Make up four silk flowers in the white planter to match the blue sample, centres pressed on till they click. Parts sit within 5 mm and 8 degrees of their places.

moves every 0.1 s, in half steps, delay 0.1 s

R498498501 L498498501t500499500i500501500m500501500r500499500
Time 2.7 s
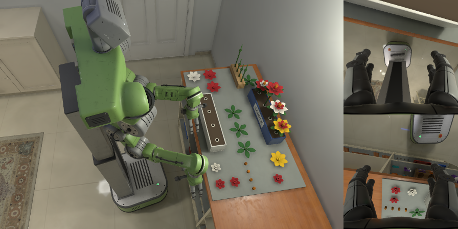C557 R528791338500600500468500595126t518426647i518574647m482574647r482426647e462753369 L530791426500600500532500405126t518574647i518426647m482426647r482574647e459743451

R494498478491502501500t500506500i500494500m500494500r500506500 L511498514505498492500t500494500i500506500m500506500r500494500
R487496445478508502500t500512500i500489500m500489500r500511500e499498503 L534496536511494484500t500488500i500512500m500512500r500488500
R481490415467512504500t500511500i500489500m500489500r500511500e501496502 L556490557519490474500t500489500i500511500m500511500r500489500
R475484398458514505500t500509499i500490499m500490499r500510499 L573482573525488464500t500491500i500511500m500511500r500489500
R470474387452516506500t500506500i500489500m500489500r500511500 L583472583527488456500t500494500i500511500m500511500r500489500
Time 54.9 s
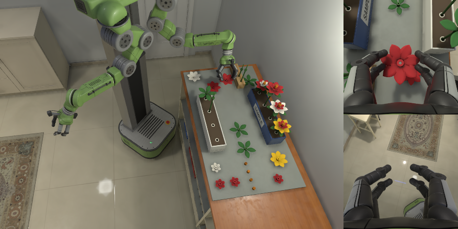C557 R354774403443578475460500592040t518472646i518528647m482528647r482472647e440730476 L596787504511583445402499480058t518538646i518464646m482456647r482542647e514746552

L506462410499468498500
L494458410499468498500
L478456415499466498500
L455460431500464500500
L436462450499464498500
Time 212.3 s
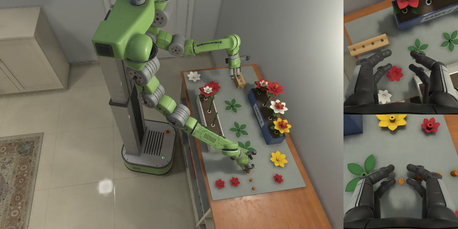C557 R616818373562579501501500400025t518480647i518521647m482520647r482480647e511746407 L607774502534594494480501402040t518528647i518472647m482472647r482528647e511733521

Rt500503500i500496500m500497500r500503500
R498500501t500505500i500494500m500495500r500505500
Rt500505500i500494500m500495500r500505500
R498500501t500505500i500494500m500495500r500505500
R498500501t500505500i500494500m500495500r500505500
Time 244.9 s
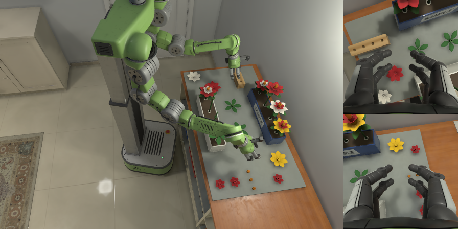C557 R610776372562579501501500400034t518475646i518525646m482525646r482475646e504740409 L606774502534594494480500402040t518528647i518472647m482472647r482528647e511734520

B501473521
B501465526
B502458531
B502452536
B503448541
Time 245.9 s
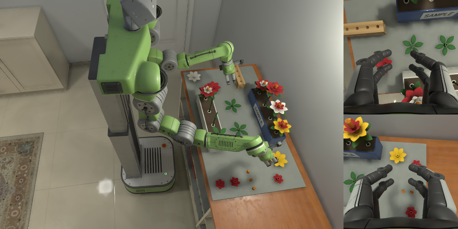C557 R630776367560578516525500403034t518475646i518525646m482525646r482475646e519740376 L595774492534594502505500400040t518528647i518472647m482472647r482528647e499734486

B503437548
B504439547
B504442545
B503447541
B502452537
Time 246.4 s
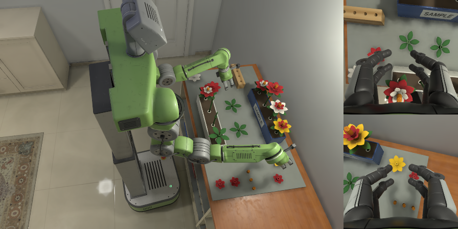C557 R645776365556578526542500409034t518475646i518525646m482525646r482475646e534740356 L589774482533594508522501402040t518528647i518472647m482472647r482528647e495734460

B502457533
B502464528
B501471523
B500479517
B500486510
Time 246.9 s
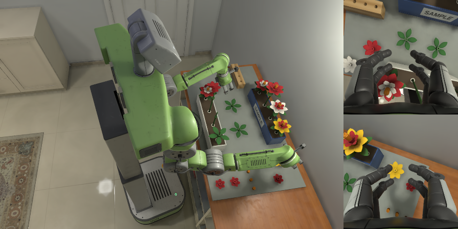C557 R656776366553579533552501415034t518475646i518525646m482525646r482475646e546740344 L586774476532594512533501406040t518528647i518472647m482472647r482528647e495734443

hold
hold
hold
hold
hold
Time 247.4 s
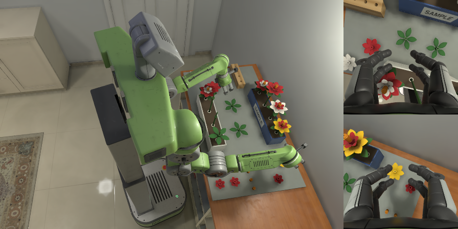C557 R657776366552579534554500416034t518475646i518525646m482525646r482475646e548740342 L586774475532594512535500406040t518528647i518472647m482472647r482528647e495734440

hold
R502514503500506500500t500497500i500503500m500503500r500496500
R504532514498514501500t500491500i500509500m500509500r500491500
R505550523499522503500t500486500i500514500m500514500r500486500
R508562528499528503500t500484500i500517500m500517500r500483500
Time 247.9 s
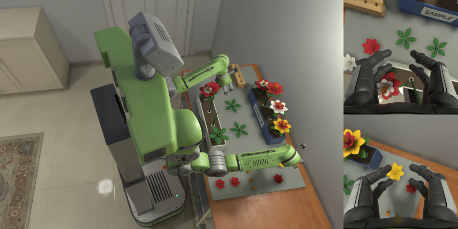C557 R658780367553579531550500413041t518471647i518528647m482528646r482472646e548740343 L586774474532594513535501406040t518528647i518472647m482472647r482528647e495734440

R508570533498532504500t500484500i500517500m500517500r500483500
R509574534498532504500t500489500r500488500
R510576531499532503500
R512574530498534501500
R508564525498530501500
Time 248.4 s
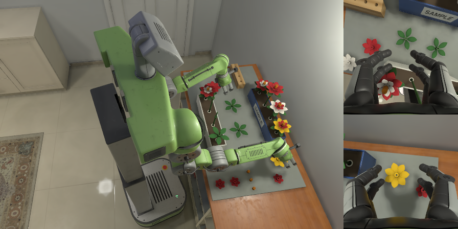C557 R661798375556582515524501403082t518451647i518549647m482549647r482451647e551743349 L586774475532594512535501406040t518528647i518472647m482472647r482528647e495734440

R505552520498524501500
R501542513498514501500
R500532507
R498518504
hold
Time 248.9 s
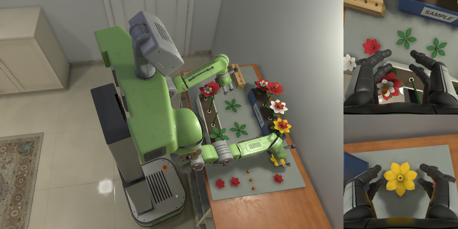C557 R663812380556583503507500400083t518450647i518549647m482549647r482451647e556743355 L586774475532594512535501406040t518528647i518472647m482472647r482528647e495734440

hold
hold
R496510498502502499500
R494522499
R494522499
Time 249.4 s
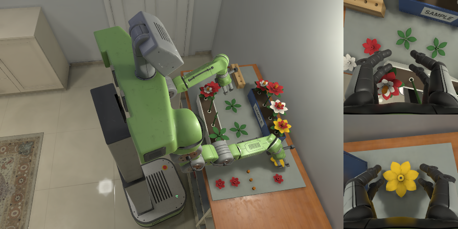C557 R663814380557582504506500400083t518450647i518549647m482549647r482451647e556743355 L586774475532594512535501406040t518528647i518472647m482472647r482528647e495734440

R497514499
R498504501500500500500
R498500501
R497498499
hold
Rt500504500i500497500m500497500r500503500
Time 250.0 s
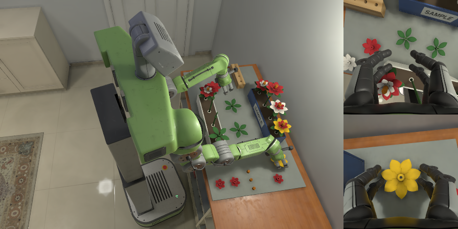C557 R663818380557582504506500400083t518450647i518549647m482549647r482451647e557744355 L586774475532594512535501406040t518528647i518472647m482472647r482528647e495734440

R497500499t500510500i500492500m500491500r500509500
Rt500512500i500488500m500488500r500512500
R499500498t500502500i500496500m500496500r500504500
R500500500t500498500i500499500m500498500r500502500
hold
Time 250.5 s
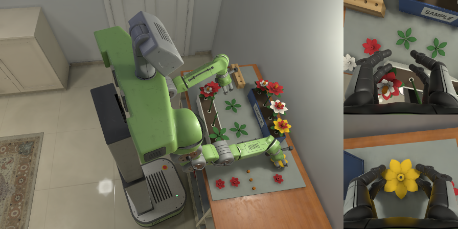C557 R663818380557582504506500400064t518460647i518540647m482543647r482457647e557744355 L586774475532594512535501406040t518528647i518472647m482472647r482528647e495734440

R497498499t500503500i500497500m500494500r500506500
hold
R497496499i500497500
R497484499
R496466500
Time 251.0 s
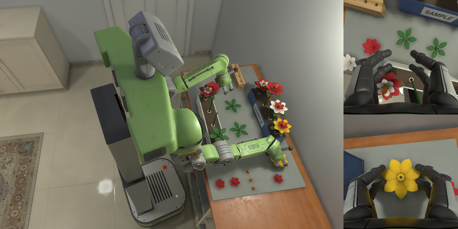C557 R663818380557582504506500400062t518461647i518538647m482543647r482457647e557744355 L586774475532594512535501406040t518528647i518472647m482472647r482528647e495734440

R485444502500498500500
R469430503
R449426505500496500500
R433428509500494500500
R421434516500492500500
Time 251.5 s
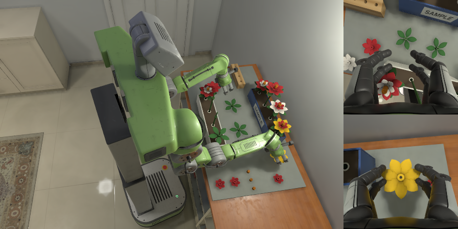C557 R655802381557582505508500400061t518461647i518538647m482543647r482457647e548744353 L586774475532594512535500406040t518528647i518472647m482472647r482528647e495734440

R416442523498492501500
R413450527499492503500
R412454528501492502500
R410456529501492502500
R409456532498494501500
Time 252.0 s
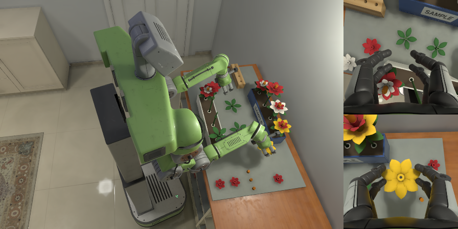C557 R633788387556582509516501401061t518461647i518538647m482543647r482457647e530745349 L586774475532594512535500406040t518528647i518472647m482472647r482528647e495734440

R409456532498494501500
R409458532501494502500
R410460529501492502500e457494479
R410460529499492503500e461496479
R407462529499492503500
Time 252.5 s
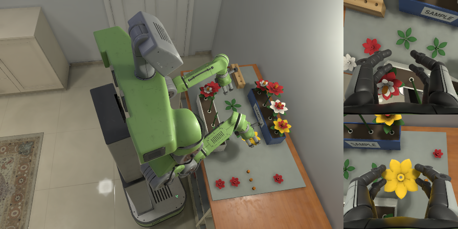C557 R611777395556582512521500402061t518461647i518538647m482543647r482457647e515743344 L586774475532594512535500406040t518528647i518472647m482472647r482528647e496734440

R405466528500492500500
R401474523500490500500
R400482517499490503500e470494459
R404492512499490503500
R414502508501490502500
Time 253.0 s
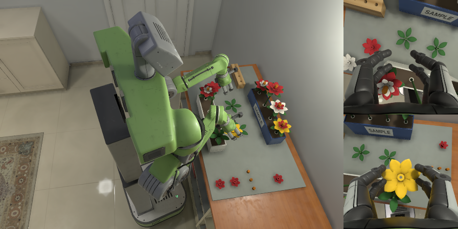C557 R584769402555582517529500404061t518461647i518538647m482543647r482457647e505741334 L586774475532594512535500406040t518528647i518472647m482472647r482528647e496734440

R435510505501492502500
R457516503498494501500
R478512502
R491504501
hold
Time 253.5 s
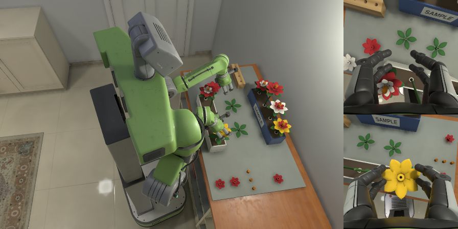C557 R572771403554582519534500406061t518461647i518538647m482543647r482457647e502740326 L586774475532594512535501406040t518528647i518472647m482472647r482528647e496734440

hold
hold
hold
hold
hold
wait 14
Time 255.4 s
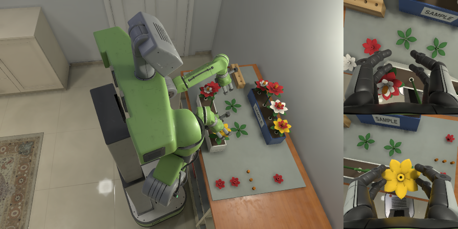C557 R572771403553582519534500406061t518461647i518538647m482543647r482457647e502740326 L586774475532594512535501406040t518528647i518472647m482472647r482528647e496734440

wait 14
R494502499
R493504497e499506498
hold
R497502499
R498506501
R497514499
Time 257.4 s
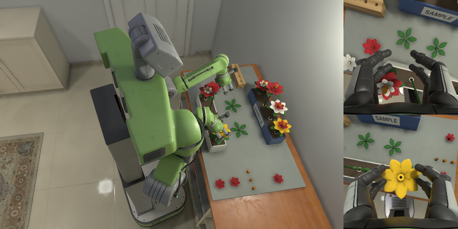C557 R571772403553582519534500406061t518461647i518538647m482543647r482457647e502741326 L586774475532594512535501406040t518528647i518472647m482472647r482528647e496734440

R497518499
R499520498
R497524499
R496524498
R497520499
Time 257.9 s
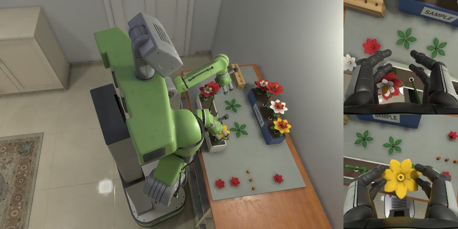C557 R571777403553582519534500406061t518461647i518538647m482543647r482457647e502742325 L586774475532594512535501406040t518528647i518472647m482472647r482528647e496734440

R499516498
hold
hold
hold
hold
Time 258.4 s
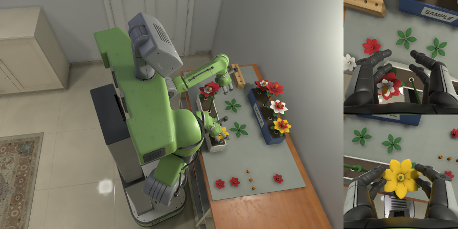C557 R571781403553582519534500406061t518461647i518538647m482543647r482457647e501743324 L586774475532594512535501406040t518528647i518472647m482472647r482528647e496734440

hold
hold
hold
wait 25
R497502499m500495500r500505500
Rt500496500i500504500m500499500r500501500e500506500
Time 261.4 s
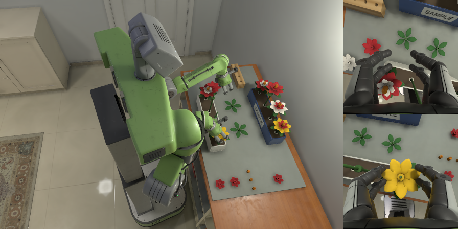C557 R571781403553582519534500406061t518461647i518538647m482543647r482457647e501743324 L586774475532594512535501406040t518528647i518472647m482472647r482528647e496734440

Rt500491500i500510500m500505500r500495500
R498494501t500489500i500512500m500508500r500492500
R498476501m500508500r500492500
R497458499500498500500i500505500m500504500r500496500
R498444497502488499500
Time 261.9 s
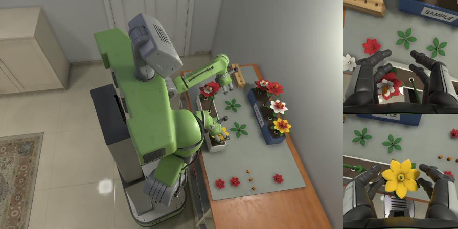C557 R571779403553582519534500406083t518450647i518549647m482550647r482450647e502743325 L586774475532594512535501406040t518528647i518472647m482472647r482528647e496735440

R501440497502476499500
R513456502502468499500
R526480508502464499500
R542510514500462500500
R555530520502462499500
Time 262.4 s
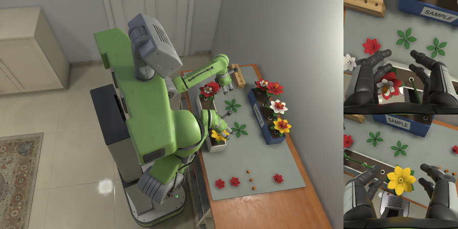C557 R574768404548582532554501416086t518449647i518551647m482551647r482449647e499741326 L585774475532594512535501406040t518528647i518472647m482472647r482528647e496735440

R573538523502464499500
R587540524502466499500
R595538521503468498500
R597536516503470498500
R589538500502468499500
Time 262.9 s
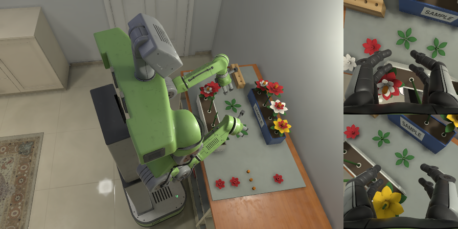C557 R591776410536581545577501436086t518449647i518551647m482551647r482449647e510746340 L586774475532594512535501406040t518528647i518472647m482472647r482528647e496735440

R575540480502464499500
R542544451503462498500
R512544427503462498500
R488544411502464499500
R475542405501464497500
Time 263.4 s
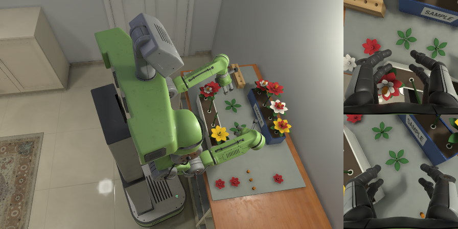C557 R609789403518580558594502467086t518449647i518551647m482551647r482449647e524748344 L586774475532594512535500406040t518528647i518472647m482472647r482528647e496735440

R468542405501466497500
R466542406500466500500
R466540406500468500500
R468538405500468500500
R468538405498468501500
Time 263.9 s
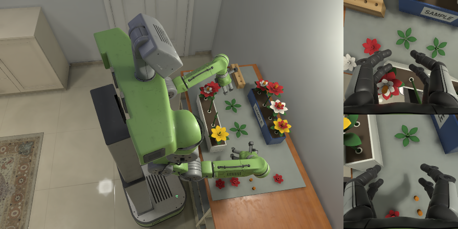C557 R601799378501578562600500498086t518449647i518551647m482551647r482449647e523750340 L586774475532594512535500406040t518528647i518472647m482472647r482528647e496735440

R468536405498470501500
R471536410498470501500
R474534420498472501500
R482532443498482501500
R489530467498492501500
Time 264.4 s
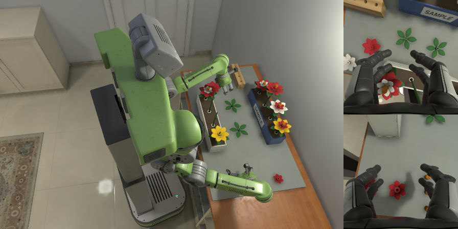C557 R593809354484578561597500525086t518449647i518551647m482551647r482449647e529750335 L586774475532594512535500406040t518528647i518472647m482472647r482528647e496735440

R493518485
R497506495
hold
hold
R498510501t500505500i500498500m500498500r500502500
